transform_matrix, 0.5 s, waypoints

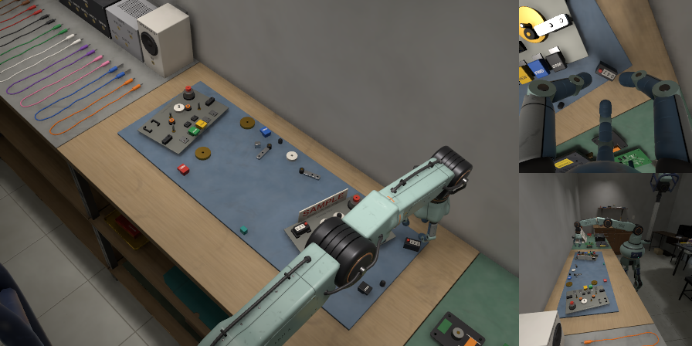R -50 -728 956, 6 -6 -100, -91 -42 -3, 41, tips 0 -28 146, 25 14 146, -25 14 146. Base. Camera -275 118 2085, 43 -47 -77, -72 -69 2
matrix: 0.419 -0.906 0.060 -0.050 -0.904 -0.422 -0.062 -0.728 0.081 -0.028 -0.996 0.956; gripper: 0.041; thumb: 0.000 -0.028 0.146; index: 0.025 0.014 0.146; middle: -0.025 0.014 0.146
base: 0.000 0.000 0.000

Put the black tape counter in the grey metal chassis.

matrix: 0.419 -0.906 0.058 -0.048 -0.904 -0.422 -0.062 -0.728 0.080 -0.027 -0.996 0.951; index: 0.024 0.014 0.146; middle: -0.024 0.014 0.146
base: -0.007 0.000 0.000
